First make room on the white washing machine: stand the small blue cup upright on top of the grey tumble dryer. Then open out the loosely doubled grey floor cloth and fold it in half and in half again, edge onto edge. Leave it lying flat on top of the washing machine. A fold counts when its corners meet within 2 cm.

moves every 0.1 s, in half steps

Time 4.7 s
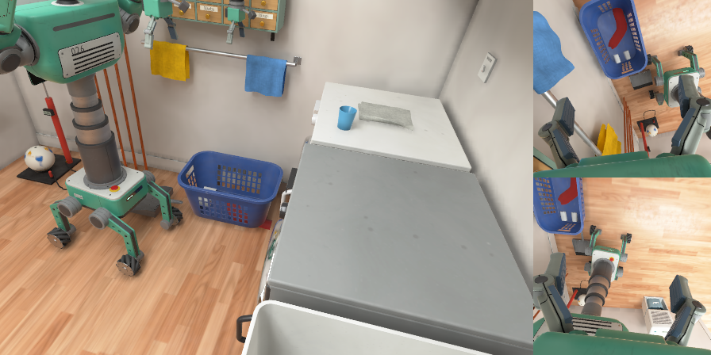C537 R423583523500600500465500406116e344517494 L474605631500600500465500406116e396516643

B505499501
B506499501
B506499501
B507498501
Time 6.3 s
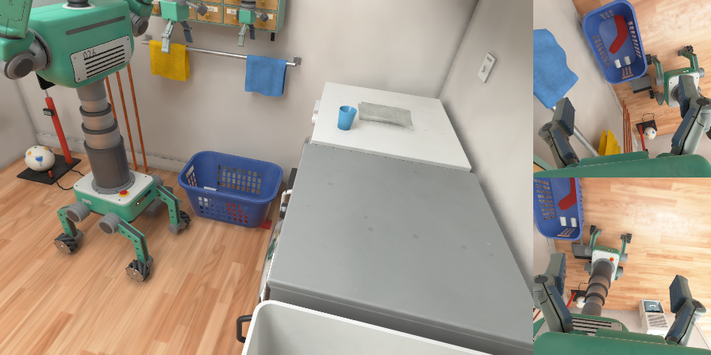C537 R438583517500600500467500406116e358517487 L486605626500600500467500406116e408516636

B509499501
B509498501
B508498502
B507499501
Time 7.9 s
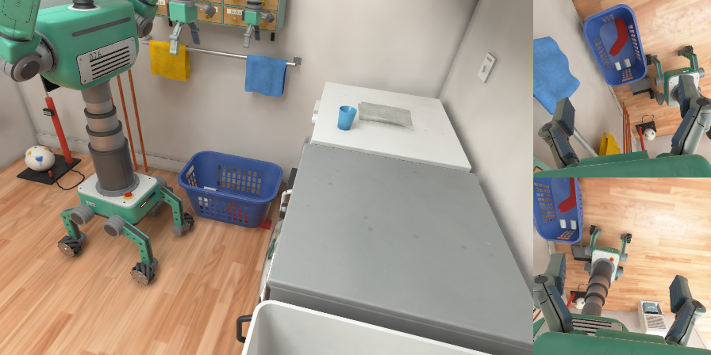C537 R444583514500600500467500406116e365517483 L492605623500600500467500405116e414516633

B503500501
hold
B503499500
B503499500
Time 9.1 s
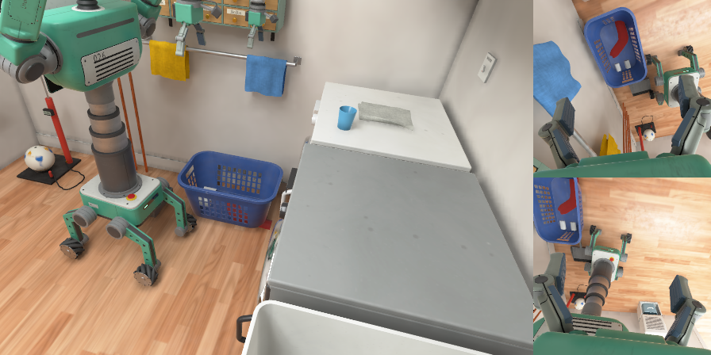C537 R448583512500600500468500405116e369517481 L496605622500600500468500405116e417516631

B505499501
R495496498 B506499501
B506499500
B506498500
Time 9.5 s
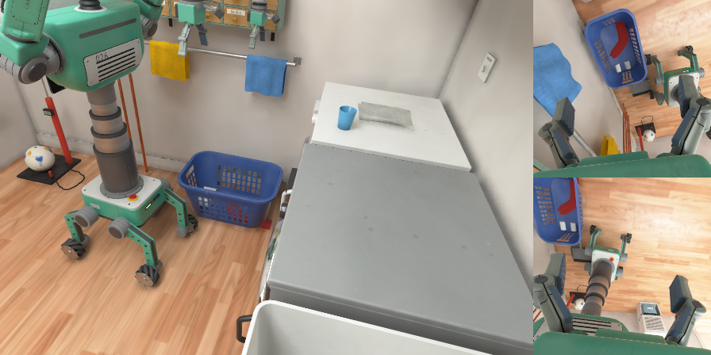C537 R450583512500600500468500405116e371517480 L497605621500600500468500405116e419516630

B506498501
B507498501
B506499501
B506499501
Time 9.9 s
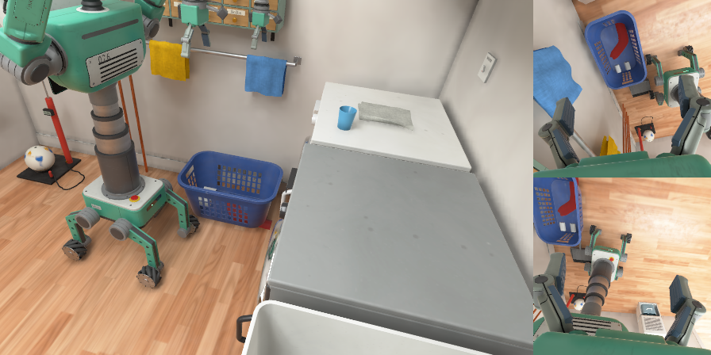C537 R453583510500600500468500405116e373516478 L499605620500600500468500405116e420516629

B506499501
B506499500
B505499500
B505500501
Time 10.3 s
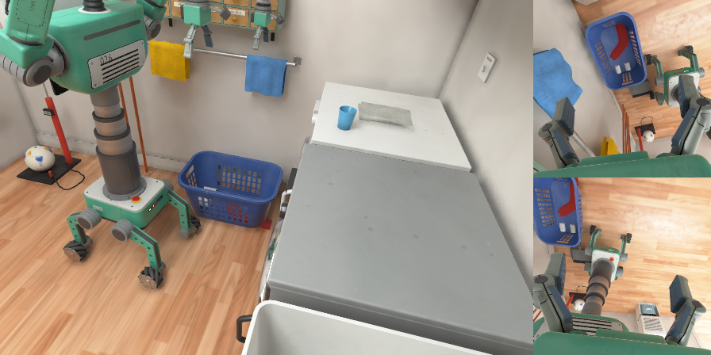C537 R455583509500600500468500405116e375516478 L501605619500600500469500405116e422516628

B505500501
B505500500
B505499500
B505499501
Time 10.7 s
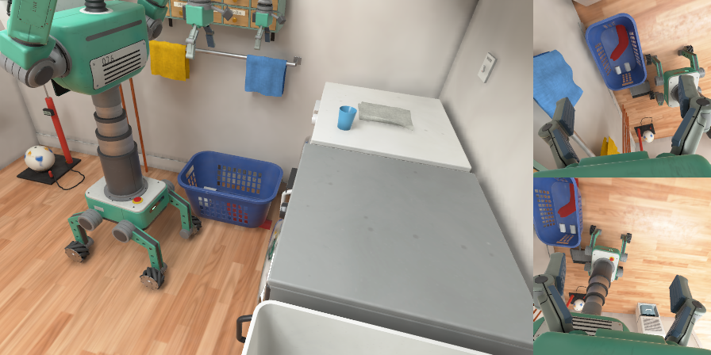C537 R456583508500600500469500405116e376516477 L503605618500600500469500405116e423516628

B504499501
B504499500
B504500500
B503500500
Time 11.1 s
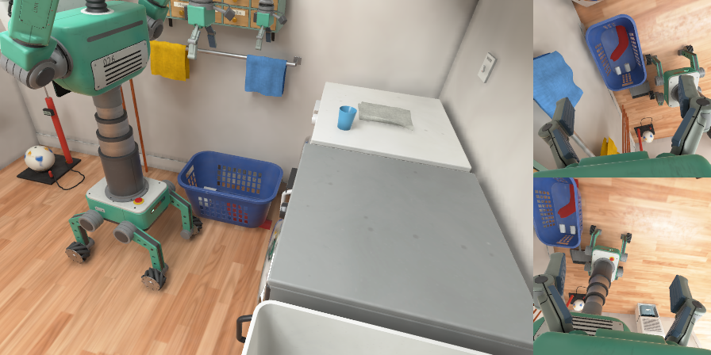C537 R458583507500600500469500405116e378516477 L504605617500600500469500405116e424516628

B503500500
hold
B500500500
B501499501
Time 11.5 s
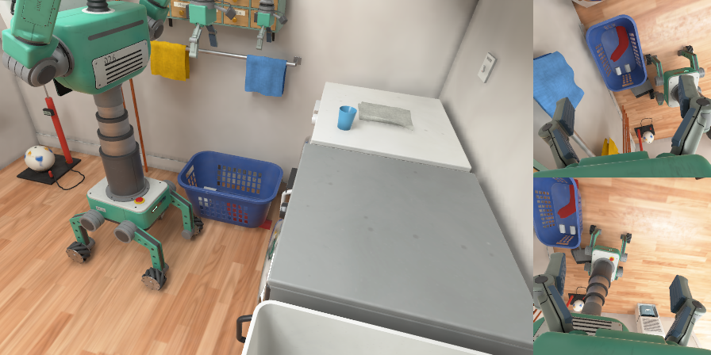C537 R459583509500600499469499405116e380516476 L505605619500600499469499405116e427516627

hold
hold
hold
B501500500
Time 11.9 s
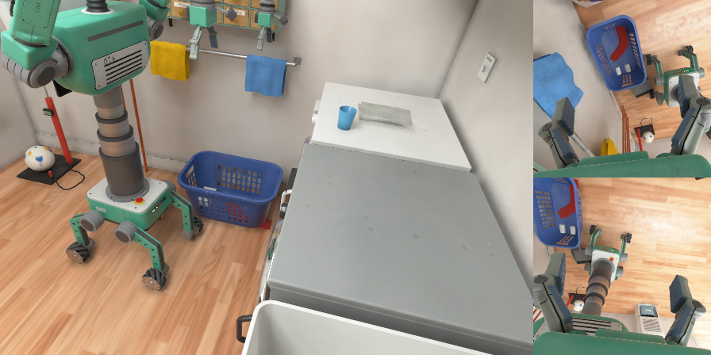C537 R459583507500600500469500405116e381517475 L505605617500600500469500405116e427516626

hold
B504500501
B506499501
B507499501
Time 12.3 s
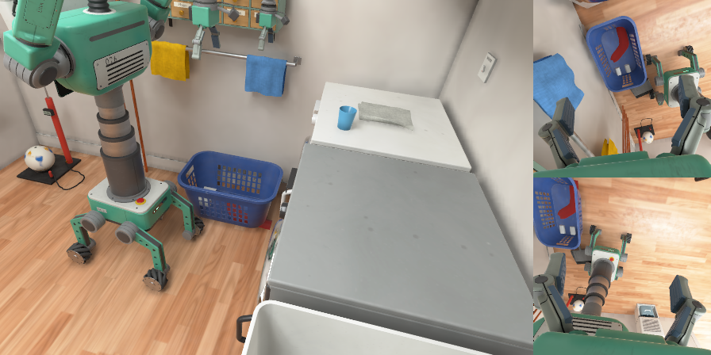C537 R461583507500600500469500405116e382517475 L507605617500600500469500405116e428516626

hold
hold
hold
B501499500
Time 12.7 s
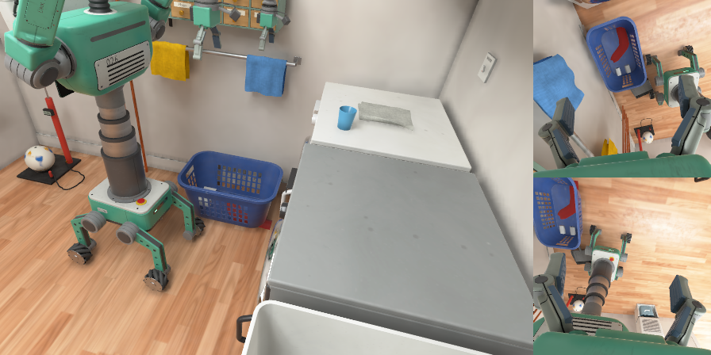C537 R461583507500600500469500405116e383517475 L507605617500600500469500405116e429516625

hold
B502500500
hold
B503500500
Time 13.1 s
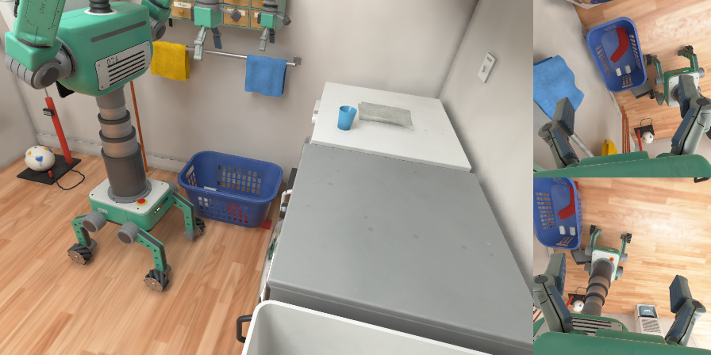C537 R462583506500600500469500405116e384517474 L508605617500600500469500405116e430516625

hold
B503499501
B503499501
B504499501
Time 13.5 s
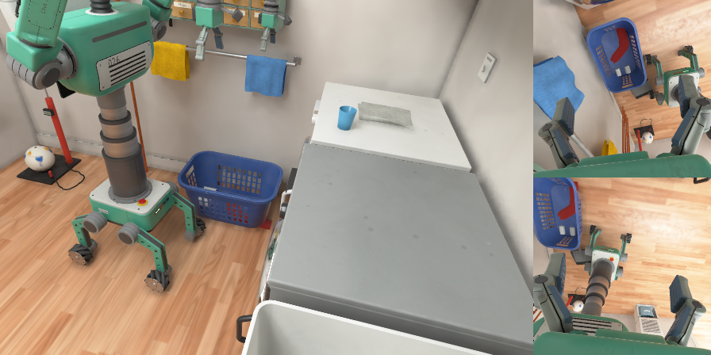C537 R463583506500600500470500405116e385517474 L509605616500600500470500405116e430516624

B504499500
B504499500
B505499501
B505500501
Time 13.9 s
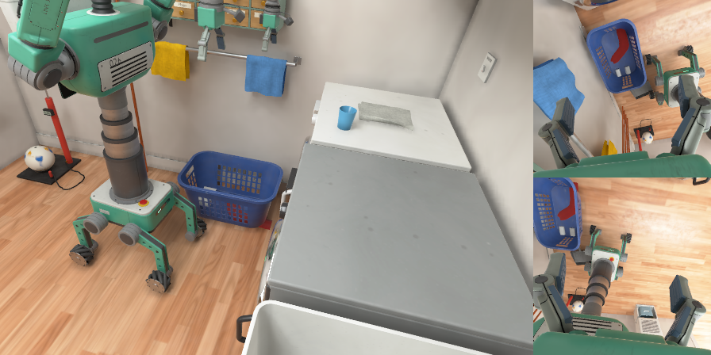C537 R465583505500600500470500405116e386517473 L510605616500600500470500405116e432516624

B505500501
B505499500
B505499501
B505499501
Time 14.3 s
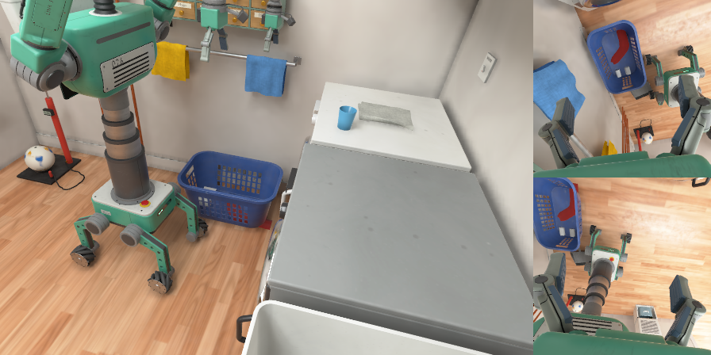C537 R467583504500600500470500405116e388516472 L512605615500600500470500405116e433516623

B505499501
B506499500
B506499501
B506498501
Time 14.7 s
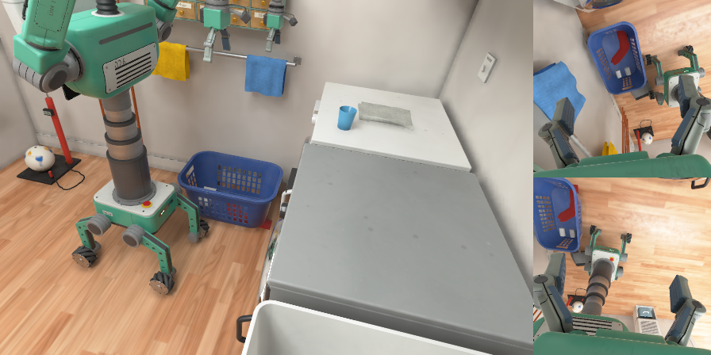C537 R469583503500600500470500405116e390516471 L514605614500600500470500405116e435516622

B506498501
B506498501
B504499501
B504499501
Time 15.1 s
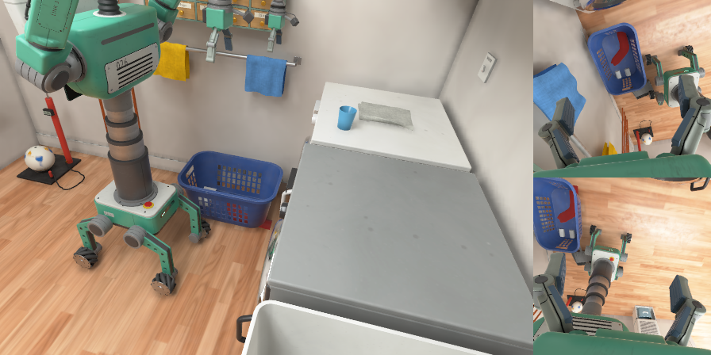C537 R471583503500600500470500404116e393516470 L516605614500600500471500404116e437516621

B505499500
B506499500
B506500501
B505500501
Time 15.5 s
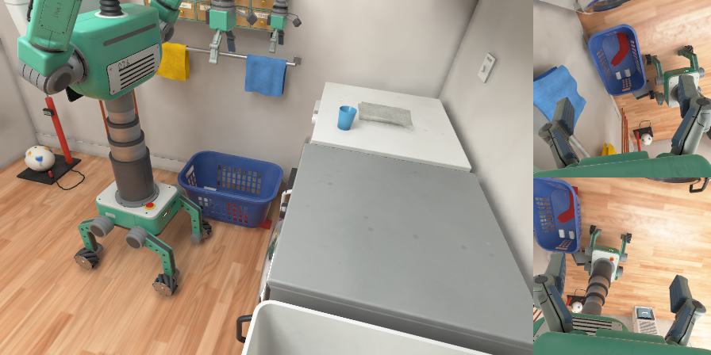C537 R474583501500600500471500404116e395516469 L518605612500600500471500404116e439516620

B505500501
B505499501
B504499501
B503499500
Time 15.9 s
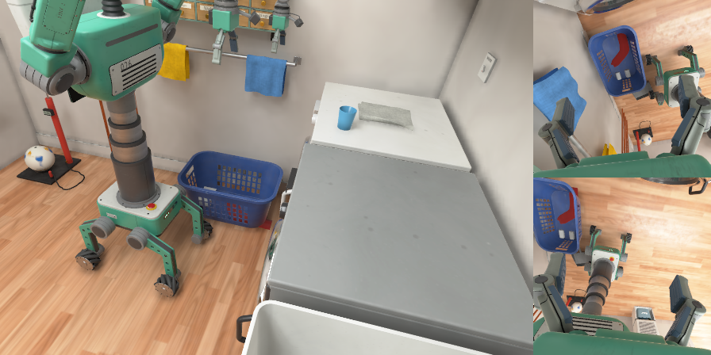C537 R476583501500600500471500404116e397516468 L520605612500600500471500404116e440516620

B503499500
B503499501
B503499501
B503500501
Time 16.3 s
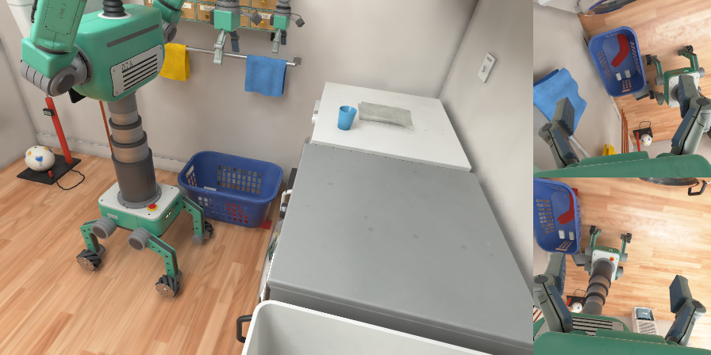C537 R477583500500600500471500404116e398516468 L521605611500600500471500404116e441516620

B499500500
hold
hold
hold
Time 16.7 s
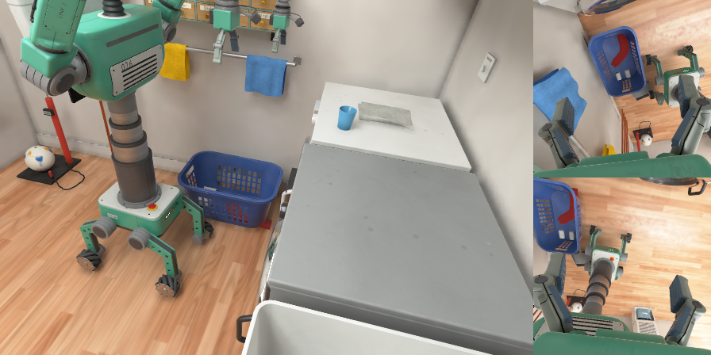C537 R476583500500600500471500404116e398516468 L520605611500600500471500404116e441516620

hold
hold
hold
hold
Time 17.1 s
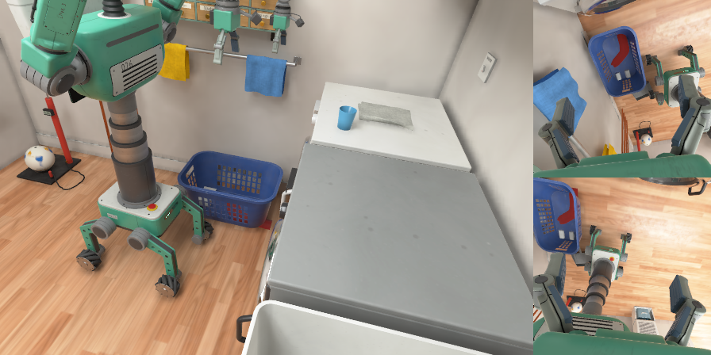C537 R476583500500600500471500404116e398516468 L520605611500600500471500404116e441516620

hold
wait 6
R491498504502500504500 L491498504502500504500
R482496508501500508500 L482496508501500508500
R470490511505500515500 L470492511505500515500
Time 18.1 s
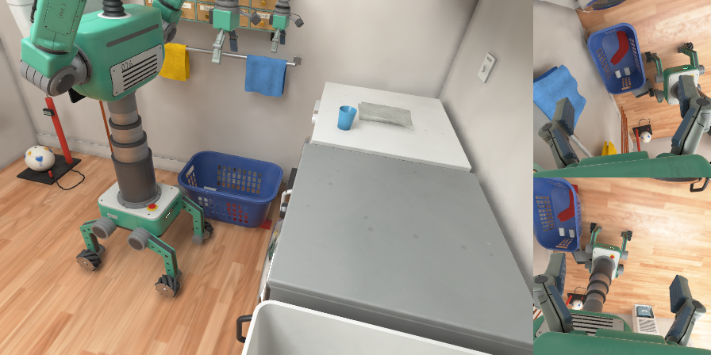C537 R475583501497600501471500404116e398516468 L519604612497600501471500404116e441516620

R457486517508500523500 L457488517508500523500
R447484519508500529500 L447486519508500529500
R439484520510500533500 L439484520510500533500
R435482522511500535500 L435482522511500535500
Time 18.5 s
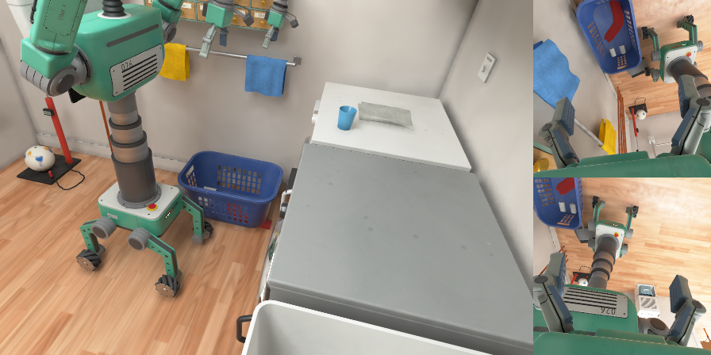C537 R464579504477597507471500404116e398517466 L508602615478597507471500404116e440515618

R437482521511500535500 L437482521511500535500
R443484521510500533500 L443484521510500533500
R452486519508500529500 L452488519508500529500
R464490514504500520500 L464490514505500522500
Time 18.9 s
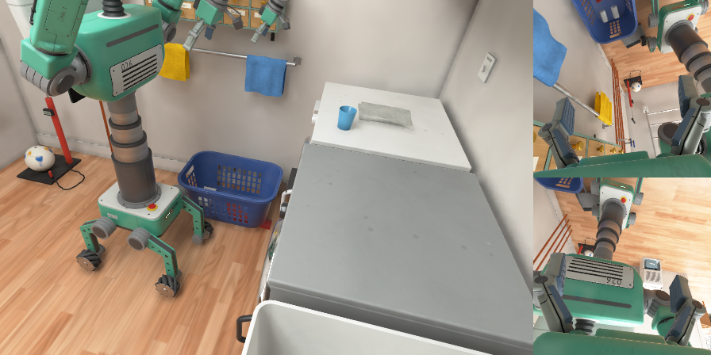C537 R453576507456589514471500404116e399517465 L496598618456589513471500404116e441516616

R478494510503500512500e517514484 L476494510504500514500
R488496507
hold
hold
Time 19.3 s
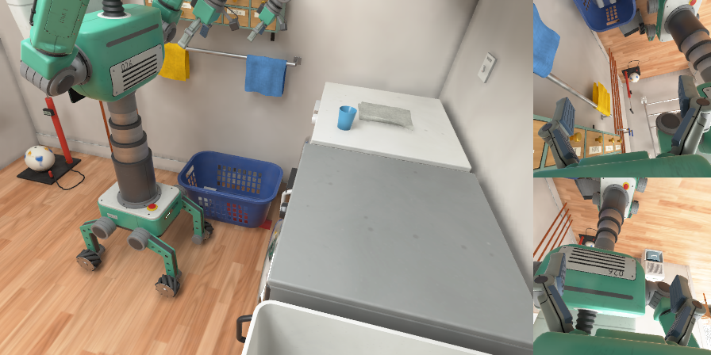C537 R450575508451586515471500404116e400518463 L494597619451586515471500404116e441516616

hold
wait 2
R497500503 L495502504
R496500506
hold
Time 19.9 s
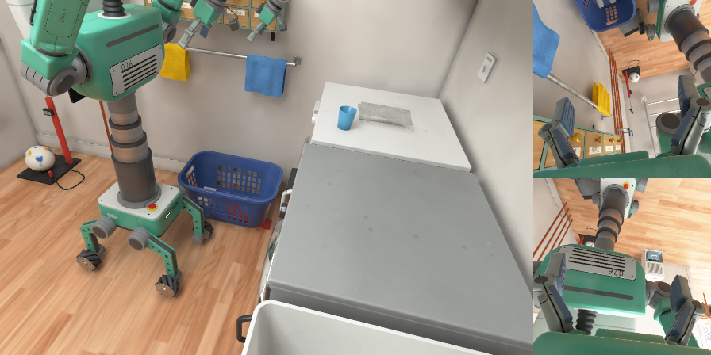C537 R450575509451586515471500404116e400518464 L493597619451586515471500404116e441516616

hold
hold
B496502500
B484506500
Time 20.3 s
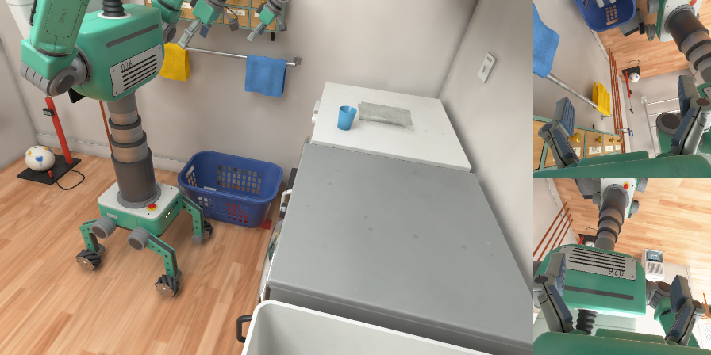C537 R449575509451586515471500404116e399518464 L493597620451586515471500404116e440516617

B470511500
B461515500
L492498512 B461515500
B471511499
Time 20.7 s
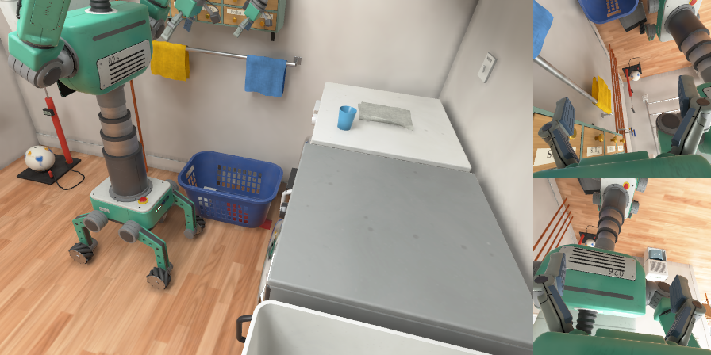C537 R434575522452587514471499404116e387518474 L477597633451586514471499404116e428516626

R513504485502500504500 B487505499
hold
hold
hold
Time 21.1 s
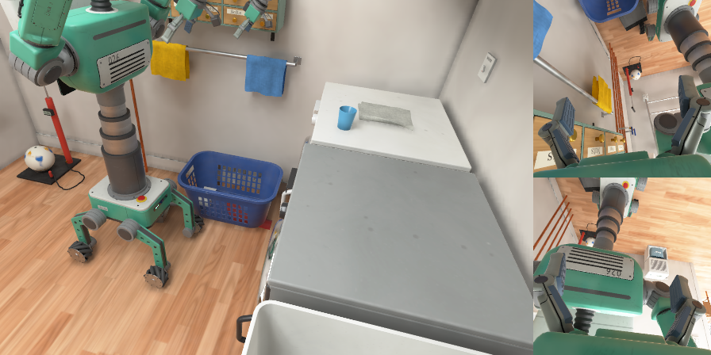C537 R435576520450585515471500404116e385519474 L479598631450586515471500404116e426516626

hold
hold
hold
hold
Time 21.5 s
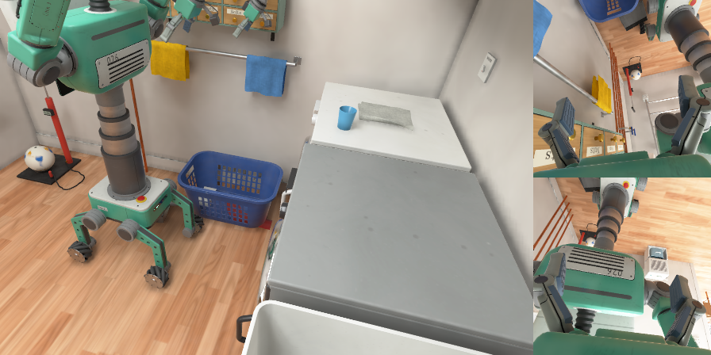C537 R434575521450585515471500404116e385519475 L478598632451586515471500404116e426516627

hold
hold
B499500500
B491501500
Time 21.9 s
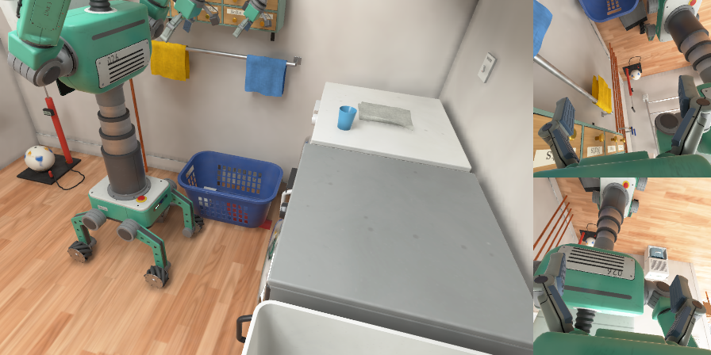C537 R434575521450585515471500404116e385519475 L478598632451586515471500404116e426516627

B477503499
B462504499
B451506499
B446506499
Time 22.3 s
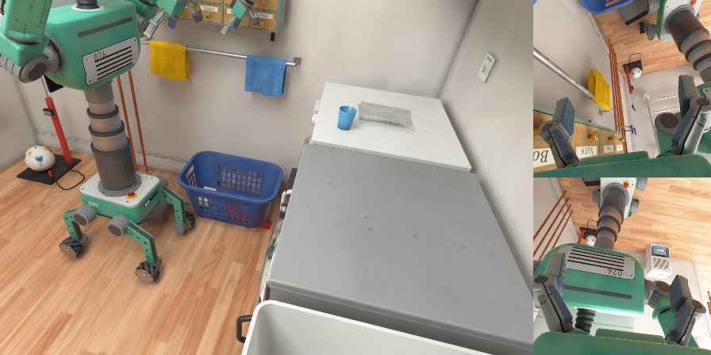C537 R418575528450586515471500404116e372519480 L462597639451586515471500404116e413516633

L498498501 B448506499
B456505499
B470503499
B486501500
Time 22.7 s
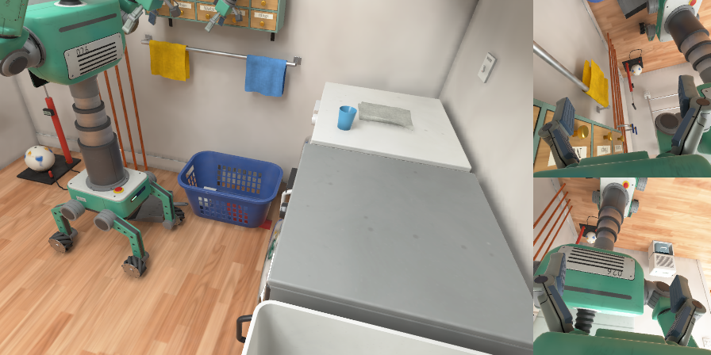C537 R402575535451586515470499404116e354519488 L447598646451586515470500404116e397516640

hold
hold
hold
hold
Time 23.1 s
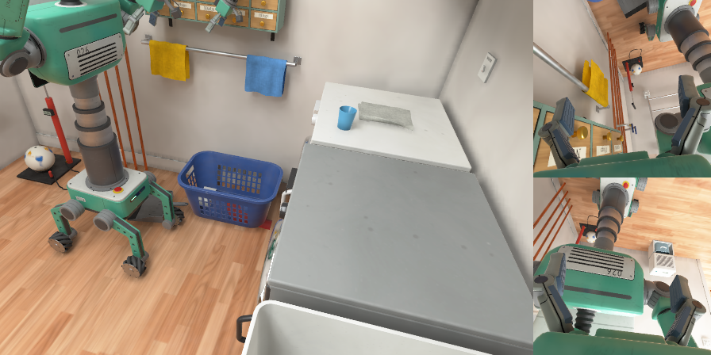C537 R403575534450585515470500404116e354519488 L448598645451586515470500404116e396517640

hold
hold
hold
hold
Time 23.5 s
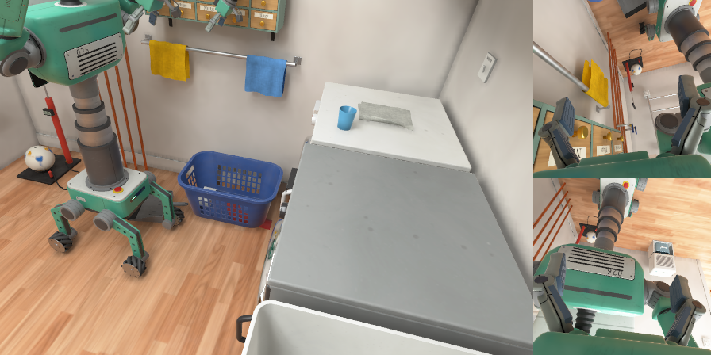C537 R403575534450585515470500404116e354519488 L447598645451586515471500404116e396516640

hold
hold
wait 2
B499500500
B498500500
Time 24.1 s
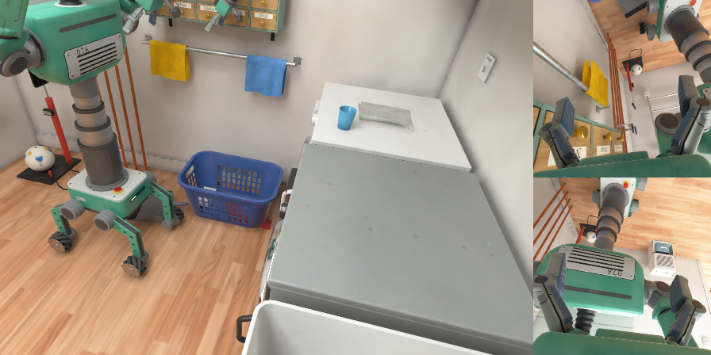C537 R403575534450585515470500404116e354519488 L447598645451586515471500404116e396516640

B498501500
B498501500
B497501500
B496500500
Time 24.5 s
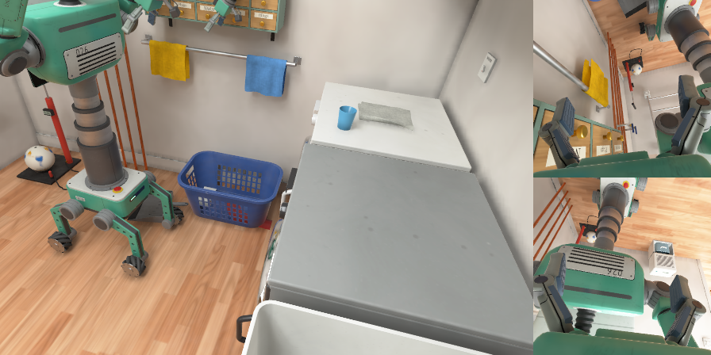C537 R402575535450585515470500404116e353519489 L446598646451586515470500404116e395516641

B496501500
B497501500
B497501500
B496501500
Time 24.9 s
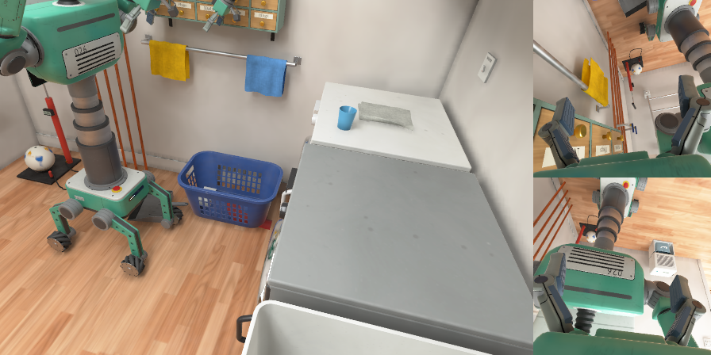C537 R401575536450586515470500404116e352519490 L445598647451586515471500404116e393516642

B495501500
B500500500
hold
hold
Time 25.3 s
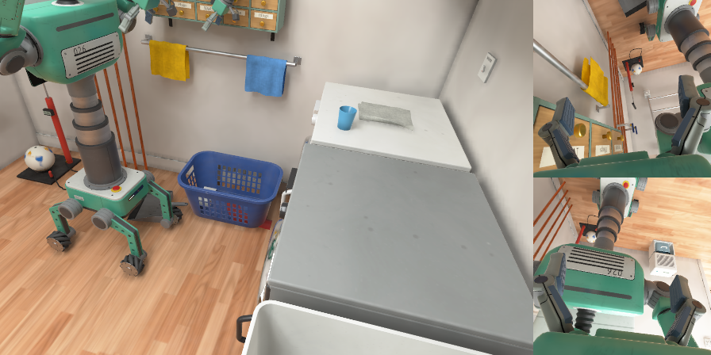C537 R400575536451586515471500404116e351519490 L444598647451586515471500404116e393516642

hold
hold
hold
hold
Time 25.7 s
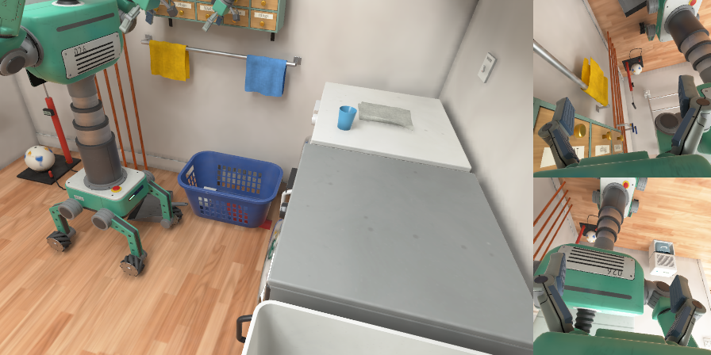C537 R400575536450586515470500404116e351519490 L444598647451586515471500404116e393516642

hold
hold
hold
hold
